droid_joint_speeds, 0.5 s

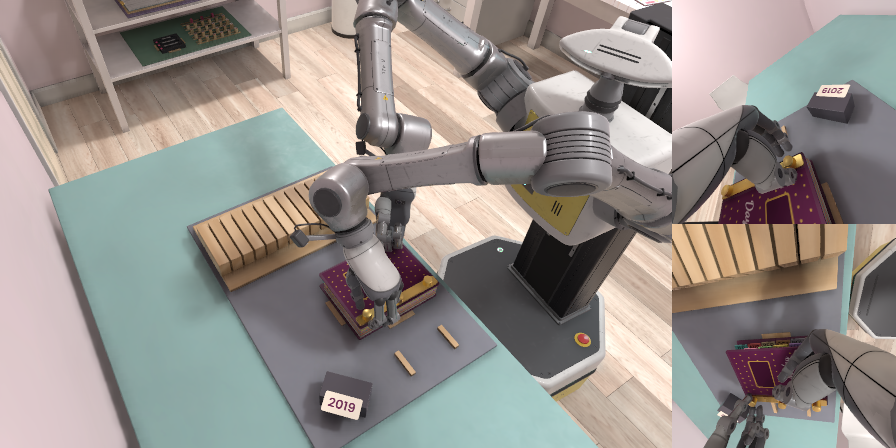R joints 126 54 -115 114 -83 23 35, 579 28 85, 62 76 -18, -12 -14 -98, 0, tips 17 39 134, 17 63 135, 7 47 80, -11 43 71. L joints 129 27 -125 80 129 -95 156, 660 131 71, 1 -1 -100, 25 -97 1, 26, tips 15 -30 134, 25 -71 135, 7 -72 136, -11 -44 71. Torso joints 420. Base. Camera 935 540 853, -30 -59 -75, -89 45 1

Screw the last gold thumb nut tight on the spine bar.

[0.00, 0.00, 0.00, 0.00, -0.01, 0.00, 0.01, 0.99, 0.000, 0.000, 0.000, 0.000, 0.000, 0.000, 0.000, 0.000, 0.000, 0.000, 0.000, 0.000, -0.03, -0.06, -0.04, -0.17, 0.16, -0.10, 0.13, 0.75, 0.000, 0.000, 0.000, 0.000, 0.000, 0.000, 0.000, 0.000, 0.000, 0.000, 0.000, 0.000, 0.001, 0.000, 0.000, 0.000]
